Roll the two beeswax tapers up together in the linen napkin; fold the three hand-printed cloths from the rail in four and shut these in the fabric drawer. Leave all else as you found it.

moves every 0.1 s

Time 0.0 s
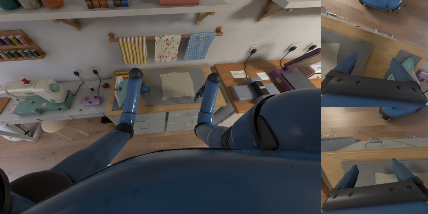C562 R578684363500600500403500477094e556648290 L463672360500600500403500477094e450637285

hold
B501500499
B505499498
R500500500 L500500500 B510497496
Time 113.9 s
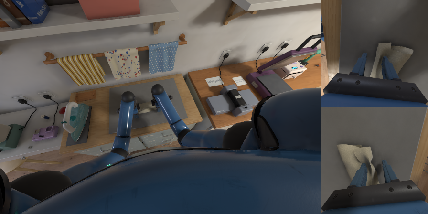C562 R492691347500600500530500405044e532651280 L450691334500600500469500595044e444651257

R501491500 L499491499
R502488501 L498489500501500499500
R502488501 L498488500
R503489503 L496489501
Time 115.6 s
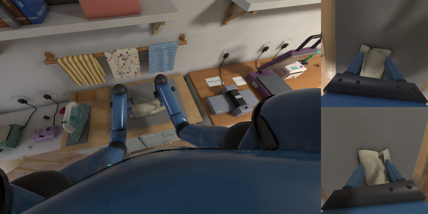C562 R497682358500600499530499405060e530647290 L441682340500600500470500595060e441649264

R504500503501500500516 L497500502500500500524
R507501506 L494501504500501500500
R508503508 L492503505
R509504509500501500500 L491504506
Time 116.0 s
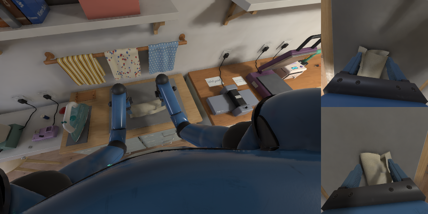C562 R499683360500600500530500405076e531647290 L438683342500600500471500596077e440648266

R509505509 L491506505499501501500
R507507508 L493507504
R504508506501501500500 L496509503500501500500
R502509503 L498510501
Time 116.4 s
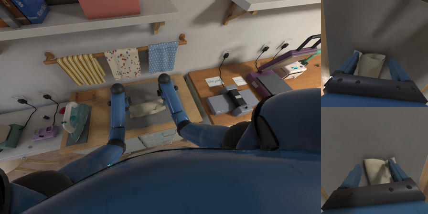C562 R502686363500600500529500404076e532647292 L435686344500600499472501596084e440648267

R501511501 L499510500
R501511501 L500510500
R501509501 L500509500
R500506501 L500506500
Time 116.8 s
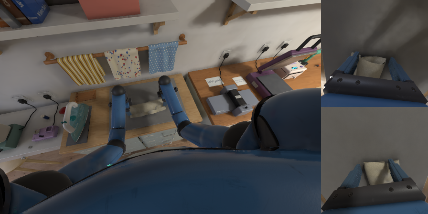C562 R503690364500600501528501404076e532647291 L435690344500600499472500596084e440648266

R500503500
hold
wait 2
L500500500
R500500500
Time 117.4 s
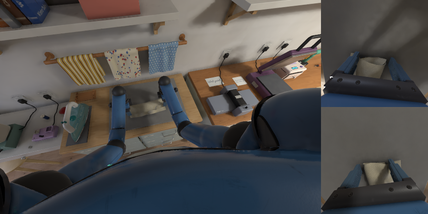C562 R503691364500600501528501404076e533647291 L435692344500600500472500596084e440648266

R500501500 L500501500
R500502500 L500502500
R500504499 L500504500
R500504499 L500504500
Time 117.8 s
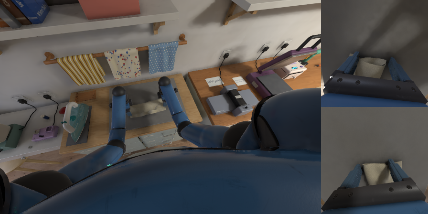C562 R503693364500600501528501404076e533647291 L435693344500600500472500596084e440648266

L500502499
R500501500
L500500500
hold
hold
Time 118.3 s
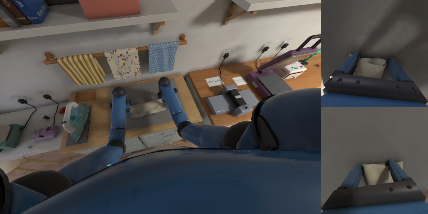C562 R503693364500600501529501404076e533647291 L435693344500600500472500596084e440648266

hold
R500499500500500500497 L500499500500500500497
hold
R499500499 L501500500
R499500499499500500497
R499499499 L501499500501500500497
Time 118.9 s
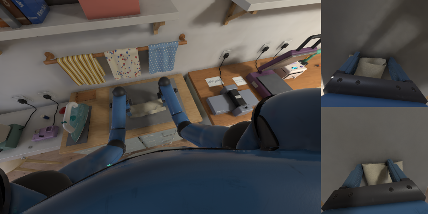C562 R502693364500600500529500404071e532647291 L435693344500600500472500596081e440648266

R499499499500500500497 L501499501
L501500500500500500497
R500500500500500499497
L500499500500499500497
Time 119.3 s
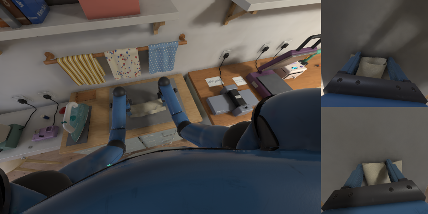C562 R502693364500600500529500404065e532647291 L435693345500600500472500596075e440648266

R499499500500500500497
L500500500500500500497
R500500500500500500497
L500500500500500500497
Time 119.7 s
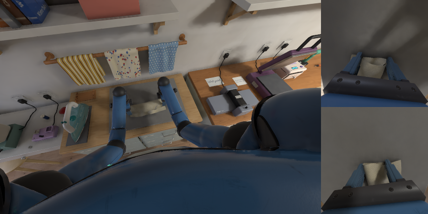C562 R502693364501600500529500404059e532647291 L435693345500600500472500596069e440648266

R500500500500500500497
R500499500 L500499500500500500497
R500499500500500500497
L500500500500500500497
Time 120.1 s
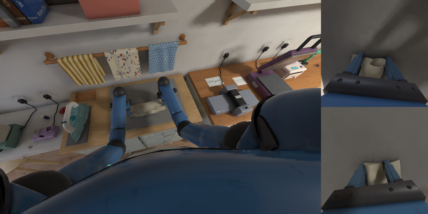C562 R502693364501600500529500404053e532647291 L435693345500600500471500596063e440648266

R500500500500500500497
L500500500500500500497
R500500500500500500497
L500499500500500500496
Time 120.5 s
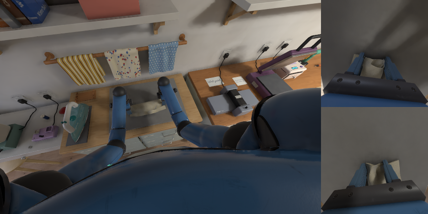C562 R502693364501600500529500404047e532647291 L435693345500600500471500596057e440648266

R500499499500500500496 L501499500
L502500500500500500496
R499500499500501501496 L502500500
R498500500 L502500500500501500496
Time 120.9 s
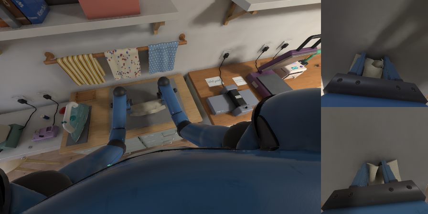C562 R502693364500600500528500404039e532647291 L436693345500600500472500596049e440648266

R499500500500500500496 L502500500
L502500500500500500496
R499500499500500500496
L500500500500500500496
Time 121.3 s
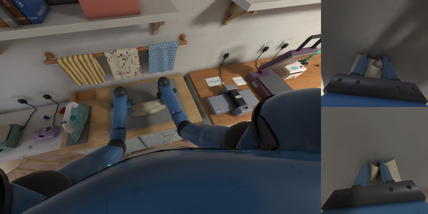C562 R501693364500600500528500404031e532647291 L437693345500600500472500596041e440648266

R500499500500500500497
L500499500500500500496
hold
L500500500501500500496
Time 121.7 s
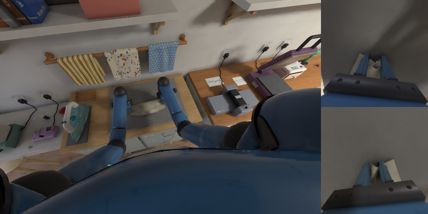C562 R501693364500600500528500404028e532647291 L437693345500600500472500596033e440648266

R500500500
L500500500500500500500
R500500500500500500503
hold
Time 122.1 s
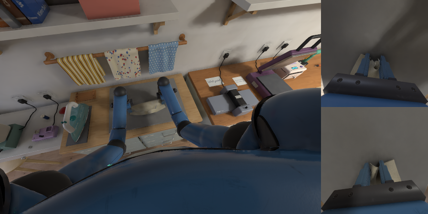C562 R501693364500600500528500404028e532647291 L437693345500600500472500596029e440648266

hold
R500499500500500500497
hold
hold
R500500499500500500508
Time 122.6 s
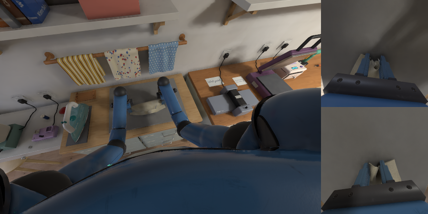C562 R501693364500600500528500404031e532647291 L437693345500600500472500596029e440648266

hold
R500500500
hold
hold
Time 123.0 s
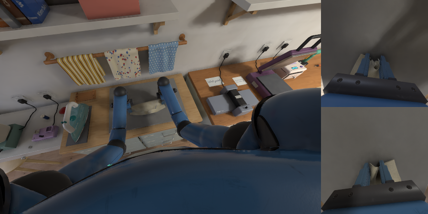C562 R501693364500600500528500404029e532647291 L437693345500600500472500596029e440648266

hold
R500500500501500500496 L500500500500500500496
L501500500
R499499499 L502499500
L502499500
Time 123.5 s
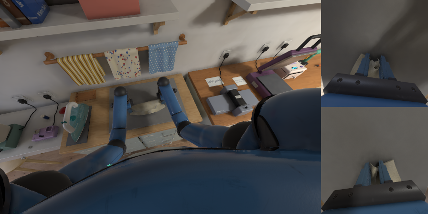C562 R501693364500600500528500404025e532647291 L437693345500600500472500596029e440648266

R499500499500500500496 L501500500
L501500500500499500496
R500500500500500500496
R500500500 L500500500500500500496
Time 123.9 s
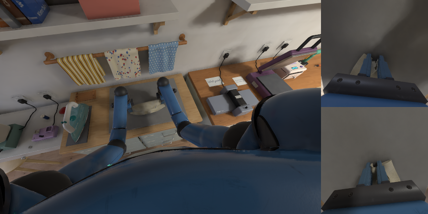C562 R501693364500600500528500404017e532647291 L438693345500600500471500596021e440648266

R500500500500500500496
L500500500500500500496
R500500500500500500496
L500500500500500500497
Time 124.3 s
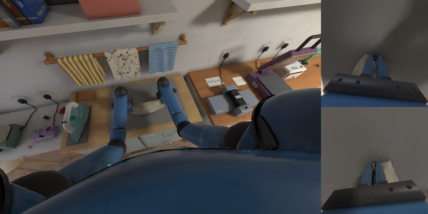C562 R501693364500600500528500404011e532647291 L437693345500600500472500596014e440648266

R500499500500500500497
L500500500500500500497
R500500500500500500497
L500500500500500500497
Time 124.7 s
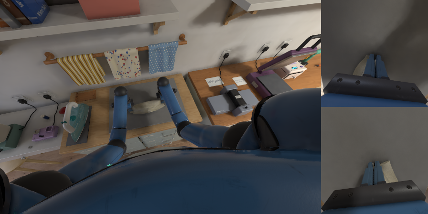C562 R501693364500600500528500404006e532647291 L437693345500600500472500596007e440648266

hold
hold
hold
hold
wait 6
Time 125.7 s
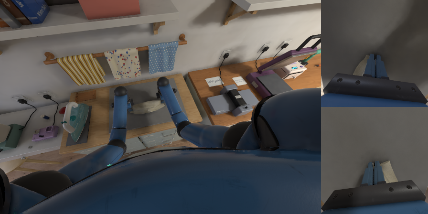C562 R501693364500600500528500404006e532647291 L437693345500600500472500596006e440648266

R500498500 L500498500
R499496499 L500496500
R499494499 L501494500
R500493500 L501492500
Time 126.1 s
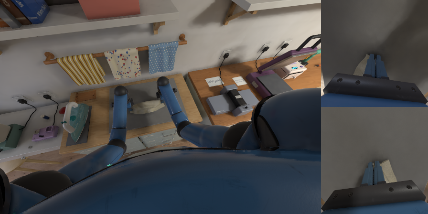C562 R501692363500600500528500404006e532647291 L438692345500600500472500596006e440648266

R500492500 L500492500
R499491500 L500492501
R499491500 L500491501
R499492501 L500491501
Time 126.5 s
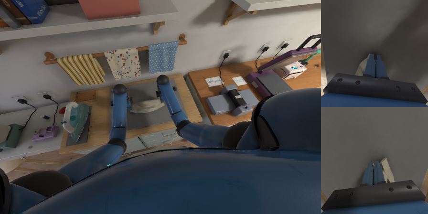C562 R500688364500600500528500404006e531646292 L438688345500600500472500596006e440648267

R499492502 L500492503
R499492503 L500492504
R499493503 L500493503
R499494503 L499494503
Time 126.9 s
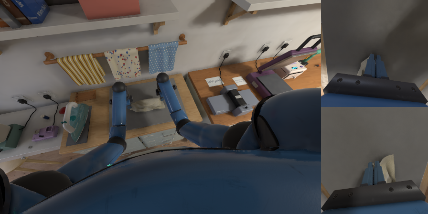C562 R500685365500600500528500404006e531646293 L438685347500600500472500596006e440647269

R500495502 L499496503
R500497502 L500497502
R500498501500500501500
hold
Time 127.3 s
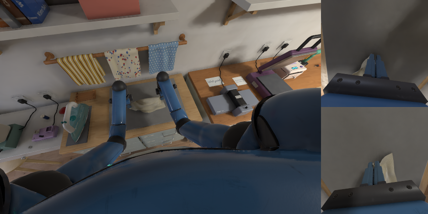C562 R500684366499600500528501404006e530645294 L437684348500600500472500596006e440646271

hold
hold
R499496502501500500500 L499495503502500500500
R498492506503500501500 L498491507503501501500
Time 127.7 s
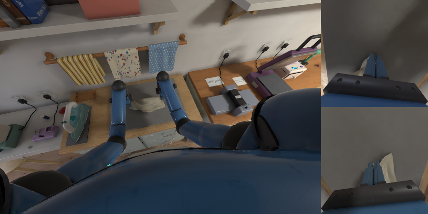C562 R500683367499600502528502404006e530645294 L437682349500600502472498596006e440646271

R497489509505500501500 L497489511505501501500
R498487512506501501500 L497487514506501501500
R497487514506501501500 L497486516507501501500
R496488515507501502500 L496487517507500502500
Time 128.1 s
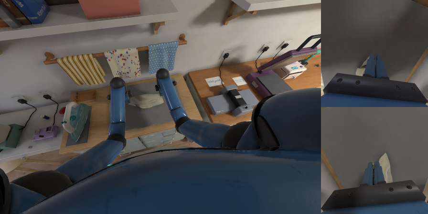C562 R499678371498600509527510404006e530644296 L436678354498600510473490596006e440645273

R496490516507500502500 L496490518507500502500
R496491518507500502500 L496492519508501502500
R496493519507501502500 L496494520508501502500
R496495519507502502500 L495494521507501502500
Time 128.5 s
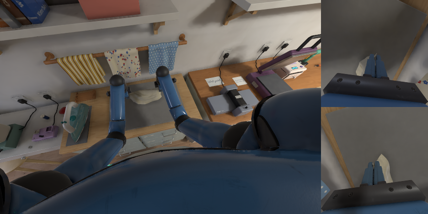C562 R497674380495598521525522406006e529643298 L434674364495597522475477594006e440644275

R495495520507501502500 L495495522507501502500
R495495521507501502500 L495496522507501501500
R495496521507501502500 L496496522507501501500
R495497521507501502500 L496496522507501502500
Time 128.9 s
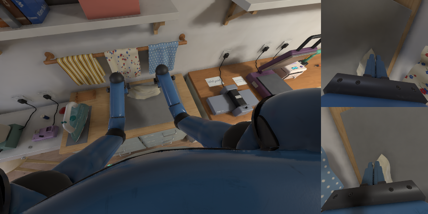C562 R495673389493595530523531408006e528641301 L432672373493595530477469592006e439642279

R495498521507501502500 L495498522506501502500
R496499521506501502500 L495498522506501502500
R496499520505500502500 L495499521506501501500
R495500519505500501500 L496500520505500501500
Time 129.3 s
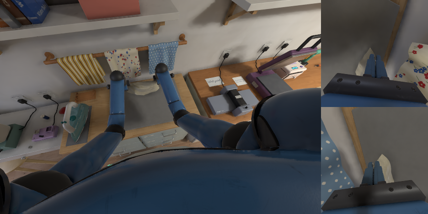C562 R493672398491592538521539411006e527639304 L429672383491592539479460589006e439639283

R495501517504500501500 L496501518504500501500
R496501515504500501500 L496501515504500501500
R497500511 L497500512
R498500506502500501500 L498501507502500500500
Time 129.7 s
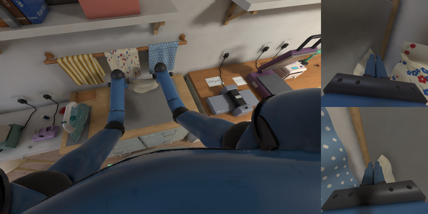C562 R491673405490590543521544413006e526637307 L428673391490590543479456587006e438636287

R499499503 L499500504
hold
R500499500
hold
hold
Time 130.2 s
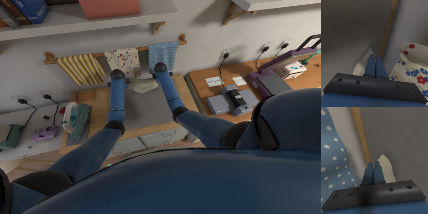C562 R491673406489589544521545413006e526636308 L427673391490589544479455587006e438636287

hold
hold
R501500494498500499500 L502499493499500500500
R503500488496500499500 L503500487497500499500
R504501483495500499500 L504502483494500499500
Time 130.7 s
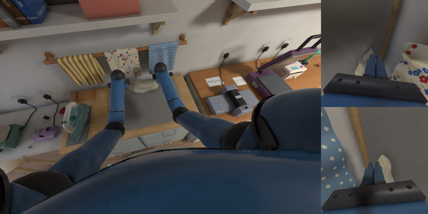C562 R491673404490591541521542412006e526637307 L428673388490590542479457588006e438637286

R505502481494500498500 L505503481493500499500
R505504481492500498500 L505504481492500498500
R504504483491500498500 L504504482492500498500
R504506484491500498500 L504505484492500498500
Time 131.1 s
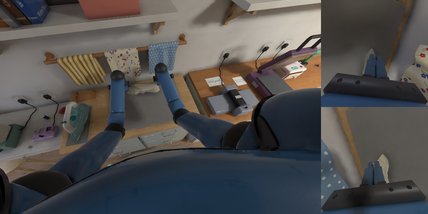C562 R493675396493595531522532408006e527638306 L430675380492595531478468592006e439638284

R503507485491500498500 L504508486491500498500
R503508487491500498500 L503509487491500498500
R503509488492500498500 L503509488491500498500
R503510489492500498500 L502509489491500498500
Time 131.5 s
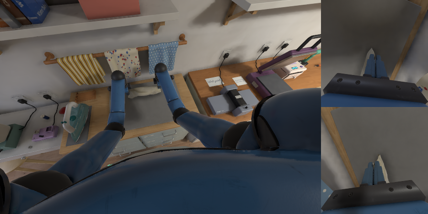C562 R495679390496598518523519404006e526637306 L431679374495598518477481596006e439637286

R502510490491500498500 L502509491492500498500
R502509492491500498500 L502509492492500497500
R502508493492500498500 L502508492492500497500
R502507493492500498500 L501507493492500498500
